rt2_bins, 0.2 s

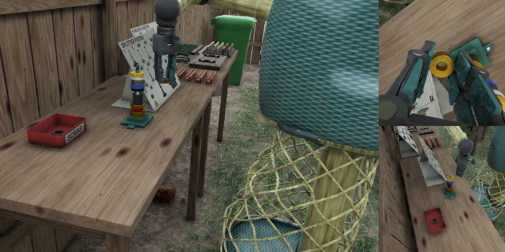R 500 175 979, 0 0 -100, 61 79 0, 29. Base. Camera -53 1209 1304, 36 -84 -40, -91 -42 6

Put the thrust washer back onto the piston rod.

0 123 126 111 128 128 54 211 128 128 128
